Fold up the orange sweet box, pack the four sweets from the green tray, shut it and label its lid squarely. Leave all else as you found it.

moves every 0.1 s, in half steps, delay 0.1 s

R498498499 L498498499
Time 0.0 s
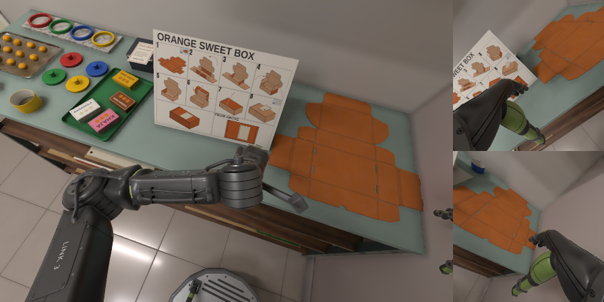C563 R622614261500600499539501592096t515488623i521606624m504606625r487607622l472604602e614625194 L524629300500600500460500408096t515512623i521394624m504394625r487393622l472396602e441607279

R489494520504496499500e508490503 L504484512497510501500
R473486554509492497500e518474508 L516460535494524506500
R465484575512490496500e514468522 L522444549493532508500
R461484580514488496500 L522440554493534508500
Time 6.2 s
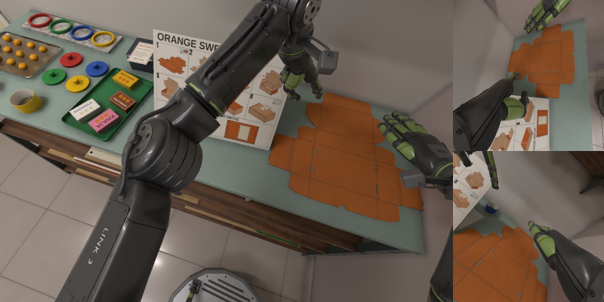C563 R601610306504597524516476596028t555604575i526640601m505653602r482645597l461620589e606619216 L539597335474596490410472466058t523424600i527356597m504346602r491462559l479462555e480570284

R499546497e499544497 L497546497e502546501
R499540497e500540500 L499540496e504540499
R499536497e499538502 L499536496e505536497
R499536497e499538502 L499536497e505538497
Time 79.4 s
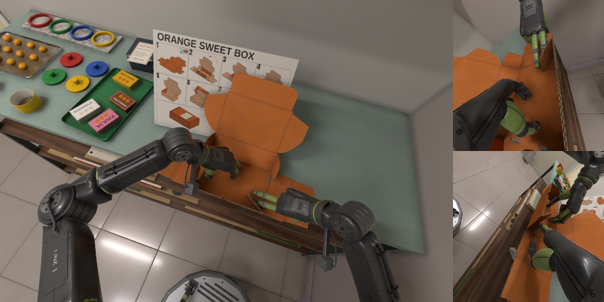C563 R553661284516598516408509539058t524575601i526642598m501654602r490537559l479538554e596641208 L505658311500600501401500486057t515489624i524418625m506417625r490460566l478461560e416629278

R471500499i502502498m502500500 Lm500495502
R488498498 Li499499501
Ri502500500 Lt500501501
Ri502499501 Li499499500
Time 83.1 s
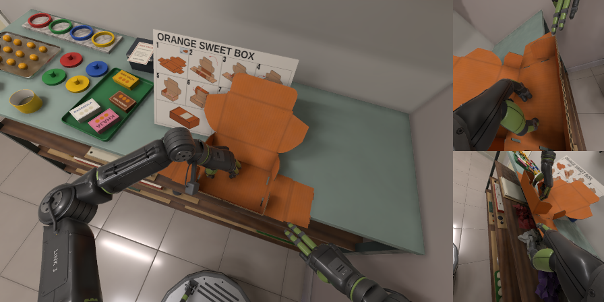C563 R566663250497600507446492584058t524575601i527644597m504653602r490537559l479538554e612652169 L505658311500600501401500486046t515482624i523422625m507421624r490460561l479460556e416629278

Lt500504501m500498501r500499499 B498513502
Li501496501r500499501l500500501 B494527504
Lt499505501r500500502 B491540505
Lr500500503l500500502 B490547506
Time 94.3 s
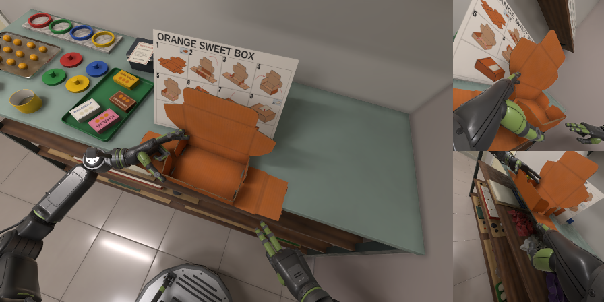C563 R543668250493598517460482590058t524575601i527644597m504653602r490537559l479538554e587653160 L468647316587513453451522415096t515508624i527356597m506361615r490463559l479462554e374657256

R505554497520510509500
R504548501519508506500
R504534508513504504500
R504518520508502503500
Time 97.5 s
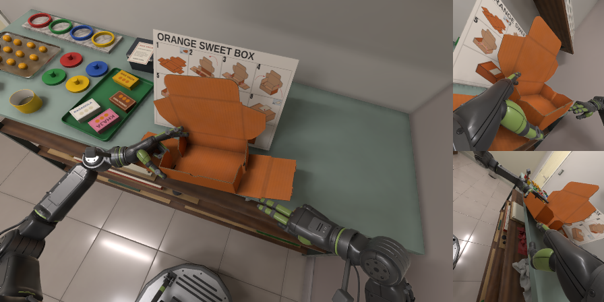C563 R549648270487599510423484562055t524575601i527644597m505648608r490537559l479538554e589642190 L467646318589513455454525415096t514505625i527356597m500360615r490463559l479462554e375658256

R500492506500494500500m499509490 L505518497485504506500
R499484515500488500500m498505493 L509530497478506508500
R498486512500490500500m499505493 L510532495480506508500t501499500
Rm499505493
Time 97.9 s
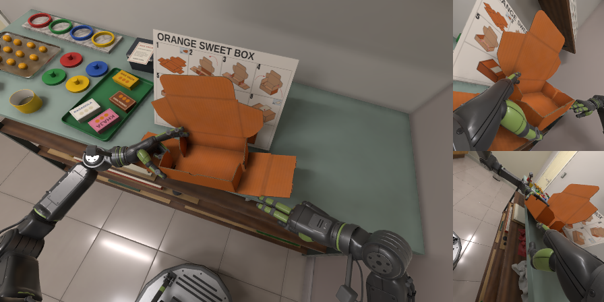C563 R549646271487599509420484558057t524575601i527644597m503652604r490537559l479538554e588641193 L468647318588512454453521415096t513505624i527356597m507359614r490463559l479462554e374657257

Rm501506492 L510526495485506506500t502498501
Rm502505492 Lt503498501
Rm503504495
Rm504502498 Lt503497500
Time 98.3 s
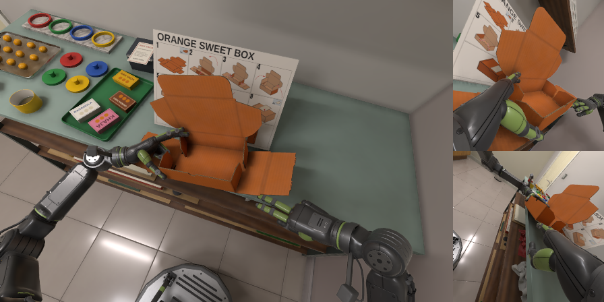C563 R549646271487599509420484557059t524575601i527644597m504655599r490537559l479538554e588640194 L468647318588513454453522415096t515506624i527356597m509359613r490463559l479462554e375657257

Rm504498503
R504506501502502501500m503496505
R509520497503508503500m500495506 L513524494
R513532492503514503500m497496505 L515524494
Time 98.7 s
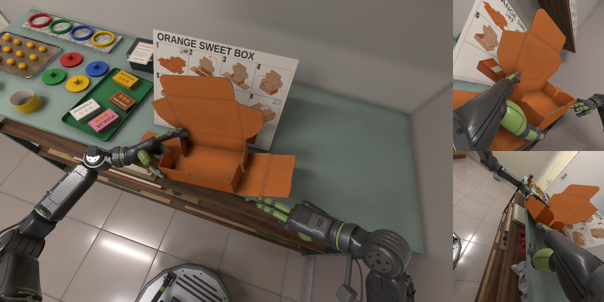C563 R549647271487599510420484558057t524575601i527644597m507651604r490537559l479538554e588641193 L468647318588513454452522415096t517505624i527356597m509359613r490463559l479462554e375657257

R516536491503518503500m494499502 L515524494
R518536491504518506500m493504496 L513524494
R516536491504516506500m494510488 L512524496t499499500
R516536491505516504500m498505493 L511524497t498499500
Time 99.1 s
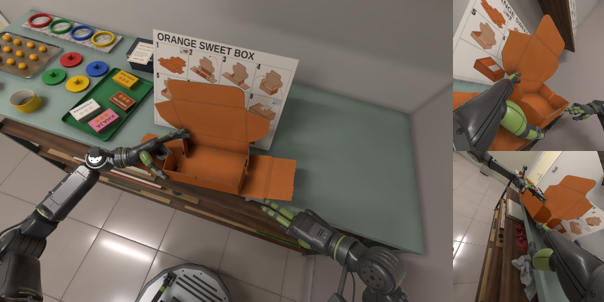C563 R552655269486598514429480568056t524575601i527644597m501649607r490537559l479538554e588646184 L469648317588513454452522415096t517504624i527356597m509361615r490463559l479462554e375658257

R515536492503516503500m503505493 L510522501t498499500
R513538492503516503500m505504495 L511522499t499499500
R513538492503516503500m504504494 L511522499i499499497
R515538492503516505500m502502497 L513524500i499497496
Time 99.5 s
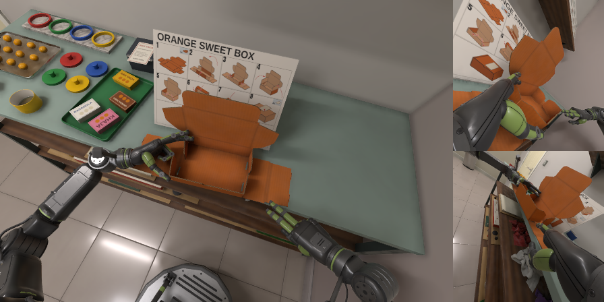C563 R555663266485597519439476575059t524575601i527644597m503655600r490537559l479538554e588650174 L471648316587513453451521416096t516504624i527357597m509363617r490463559l479462554e376658257

R516536491503518505500 L513524498i499499497
R513530492503514503500m500502497 L511524499i500499499
R507518498502506501500m500503496 Li500500501
R501506503500502500500 L506522500
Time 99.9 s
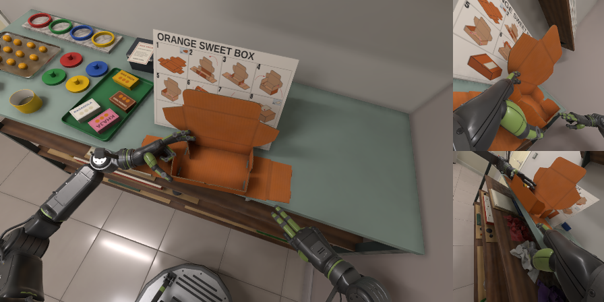C563 R557669264485596523448472581058t524575601i527644597m504654602r490537559l479538554e587652165 L472648316587513453451521416096t516504624i526356595m509362616r490463559l479462554e377658258

hold
hold
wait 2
R503502505 Li501498497
R502502507 Li501496494
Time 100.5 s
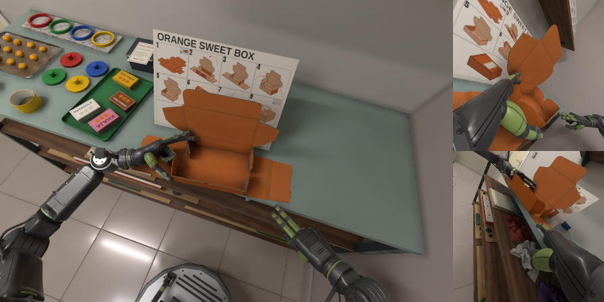C563 R557670264485596523448472581059t524575601i527644597m504655601r490537559l479538554e587653164 L473648316587513453451521416096t516504624i526356596m509362616r490463559l479462554e377658258

R503502505 Li502496494
hold
Li501499497
R501500504m500501498
R498488518490496492500 Li499502503
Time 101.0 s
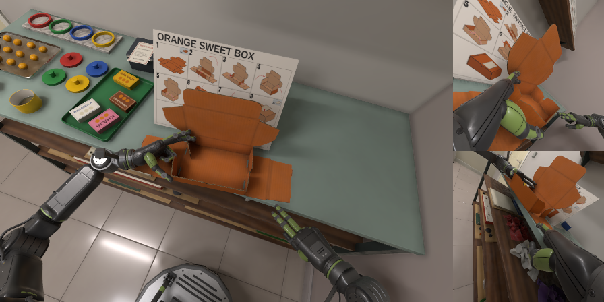C563 R557670264485596523448472581059t524575601i527644597m504655601r490537559l479538554e587653165 L473648315587513453451521416096t516504624i527355594m509361615r490463559l479462554e377658258

R494472536478492484500 Li498504506
R494460544473492480500m500503496
R494458544471492480500 Li500501502
R494460544471492480500 Li501499499
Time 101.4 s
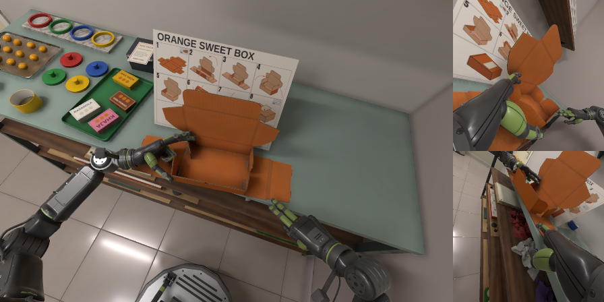C563 R557665270494599510443488581058t524575601i527644597m504653603r490537559l479538554e588648180 L473648316587513453451521416096t516504624i526358599m509361615r490463559l479462554e377658258

R494462544473492480500m500502497 Li501498498
R495464547475492481500
R497470554477492482500
R501486559484494486500
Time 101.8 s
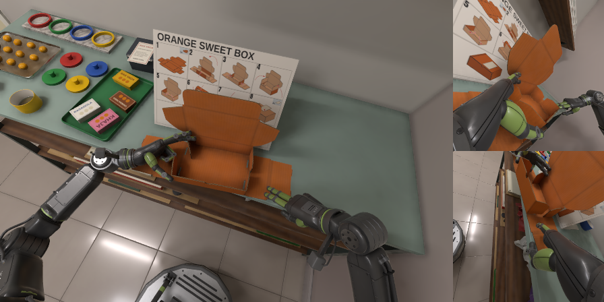C563 R556656278509599489438514577059t524575601i527644597m504654602r490537559l479538554e585637202 L473648316587513453451521416096t516504624i527357597m509362616r490463559l479462554e377658258

R508504559m500503496
R511512548498500499500
R511512535500500500500
R507512523
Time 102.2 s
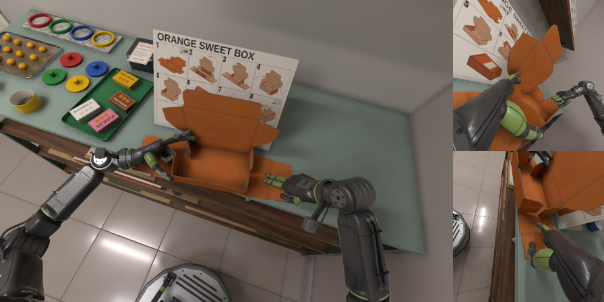C563 R557656290515597481437524574059t524575601i527644597m504654601r490537559l479538554e578630215 L473648316587513453451521416096t516504624i527356597m509362616r490463559l479462554e377658258

R502516513m500501498
R503520505
R501524503
R502518501m500505493
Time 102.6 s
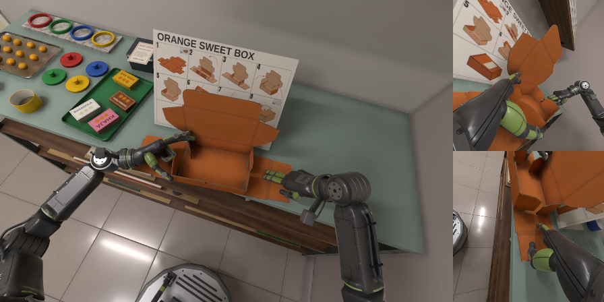C563 R558659293515597481437524574058t524575601i527644597m504654602r490537559l479538554e577630217 L473648316587513453451521416096t516504624i527356597m509362616r490463559l479462554e377658258

R502514501m500505493
Rm500505493
Rm500505493
Rm499504493
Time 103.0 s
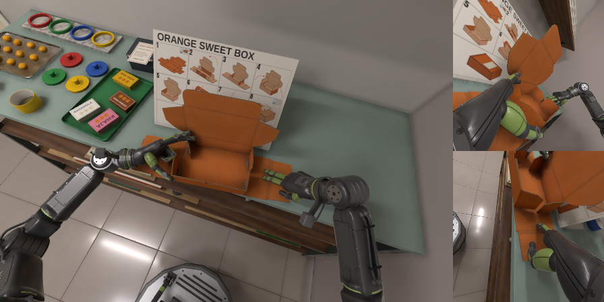C563 R558661293515597483437523574061t524575601i527644597m505659595r490537559l479538554e577632216 L473648316587513453451521416096t516504624i527356597m509362616r490463559l479462554e377658258

R500508500m499502497
R500512500i501499501m499500500
R498512493i501498502m500498503
R494510481i502497504m501494509
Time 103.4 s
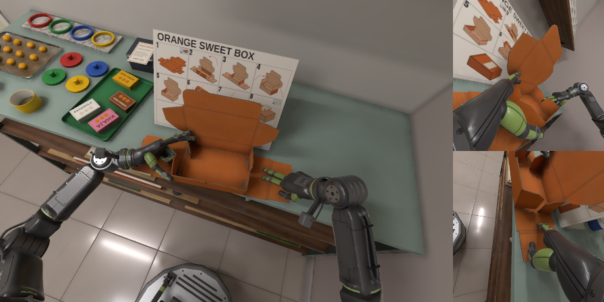C563 R558662293515597483437523574063t524575601i526645595m504662590r490537559l479538554e577632216 L473648316587513453451521416096t516503624i527356597m509362616r490463559l479462554e377658258

R492508474i503495506m502490514
R492508472i505493508m504488515
R491510472i504492508m505488515
R491512470i503494506m507488515
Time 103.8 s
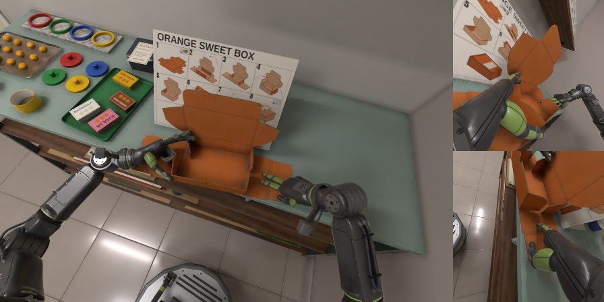C563 R556661289514598484437521575061t524575601i527643597m503659595r490537559l479538554e579635212 L473648316587513453451521416096t516503624i527356597m509362616r490463559l479462554e377658258

R491512470i501497502m508487514
R491514470i499500499m509487513
R494514479i497503496m508490511
R499514489i495507493m507488513
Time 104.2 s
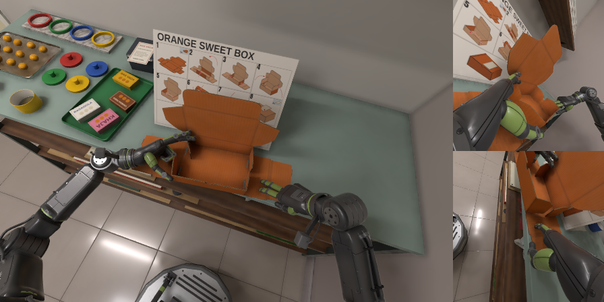C563 R553661283513598485437520575058t524575601i529640600m505656599r490537559l479538554e581637208 L473648316587513453451521416096t516504624i527356597m509362616r490463559l479462554e377658258

R500514494i497505496m506486514
Ri500501499m506488513
Ri502498502m505489512
R508502501i502498502m504488513 L504520499
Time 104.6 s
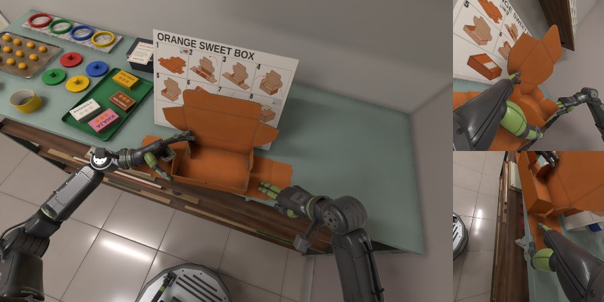C563 R553661282513598485438520576060t524575601i525645595m505656599r490537559l479538554e582637207 L473648316587513453451521416096t516504624i527356597m509362616r490463559l479462554e377658258

R514488509m504488513 L504516499
R517484512m502489512 L504512499
R515486511m496494506 L504510499
R511492516m491501499 L504512499
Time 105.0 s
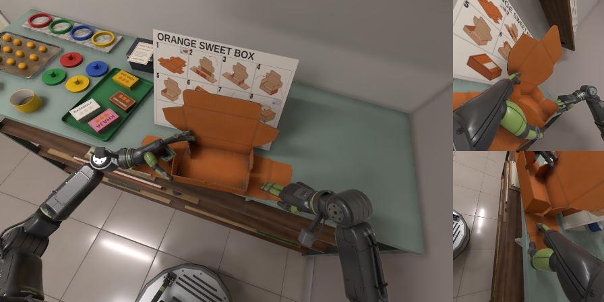C563 R556658284514597483437522574056t524575601i527644596m509648608r490537559l479538554e581635209 L473647316587513452451520415096t515503624i527356597m507362616r490463559l479462554e376658258

R509496524m487505493
R508498532m490505493 L504514499
R509498541m500505494
R508500539m506502498
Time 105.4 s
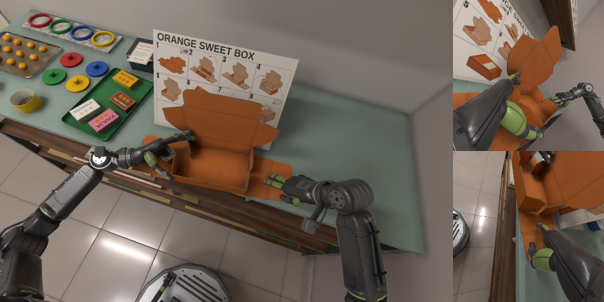C563 R557657290515597481437524574058t524575601i527644596m496652602r490537559l479538554e579632214 L473647316587513452451520415096t515504624i527357597m506363617r490463559l479462554e376658258

R508500528m507501500
R505502516
R503506509 Lt501499500i500499499
R503512505 Li500498496
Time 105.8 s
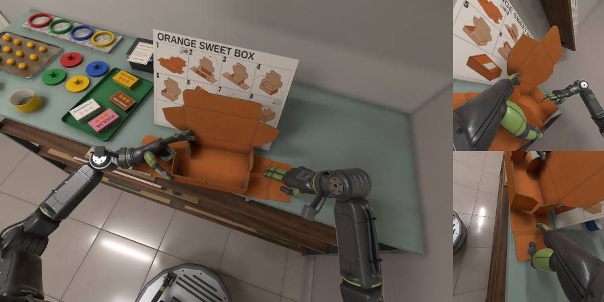C563 R558658295515597481437524574059t524575601i527644596m504654601r490537559l479538554e575629219 L473647316587513452451520415096t515504624i527357598m506363617r490463559l479462554e376657258

R501518503 Lt502499500i499496493
R501522503
R502528501m501498501
R502526501m501498502 Li499498498
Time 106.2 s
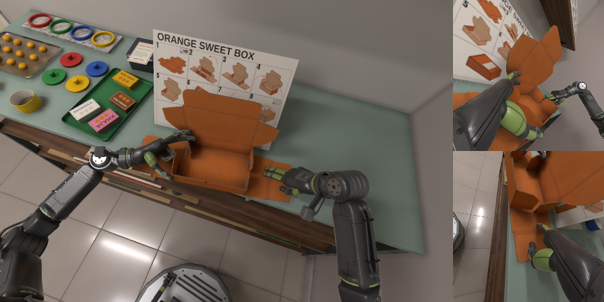C563 R559660296515597483437522574060t524575601i527644596m504656599r490537559l479538554e575630218 L473647315587513452451520415096t517503624i526356595m505363616r490463559l479462554e376657258

Rm501495505
Rm500491510
R499516502m499490512
Rm498493509
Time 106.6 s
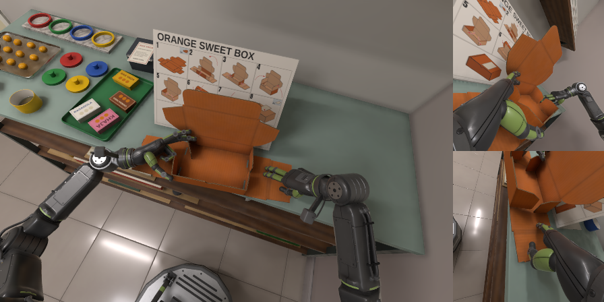C563 R559661296513598486436520575059t524575601i527644596m505655599r490537559l479538554e576632217 L473647315587513452451520415096t517503624i526356595m505363616r490463559l479462554e376657258

R500520500m497494508
R501526498m496492509 Li501501502
R499526491m496490511 L503516499t500499500i501504506
R494524481m497488513 L501516496i502505506
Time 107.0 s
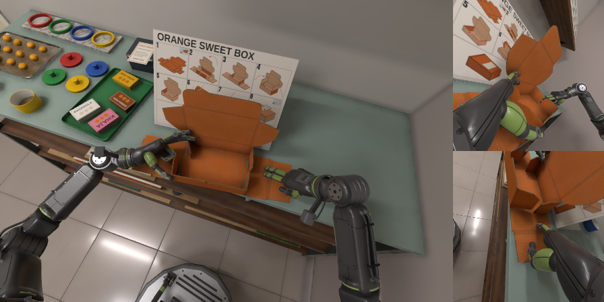C563 R558661296513598487436518575059t524575601i527644596m503656599r490537559l479538554e576632217 L473647315587513452451520415096t517503624i526356596m504363616r490463559l479462554e376657258

R492524474m500488513 L502516494i501502502
R493522470m507489513 L501516492i500498498
R494520468m514489513e507502492 L501516490
Ri500499502m514490513e505494497 Li499498498
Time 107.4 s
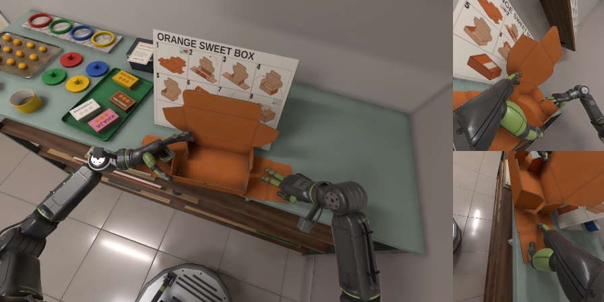C563 R557662292513598487437518576061t524575601i527644596m495658596r490537559l479538554e578635213 L472647315587513453451520415096t517502624i528358598m505362616r490463559l479462554e375657257

Ri500498503m514490512
Ri499497504m514490513
R502500501500500500500i499499501m514492510 L502500501500500500500
Ri499501498m514495507
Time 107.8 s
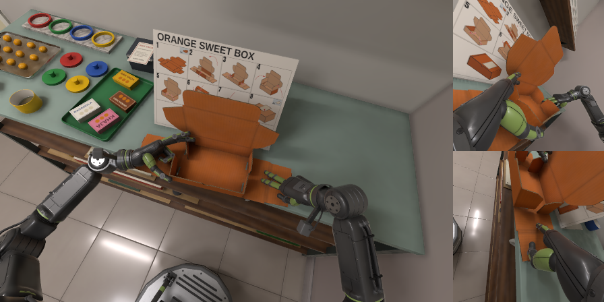C563 R556662291512599488438517576060t524575601i527643597m501657598r490537559l479538554e579635212 L472647314587513453451521415096t517502624i527357597m503362616r490463559l479462554e375657257

Rm512500499 Lt499498501
R499506496i500500499m506505493 Lt499497501m491505503
Ri500499501m500505493 Lt499496501m490507504
R499504496495498496500m490505493 L501508496m490508504
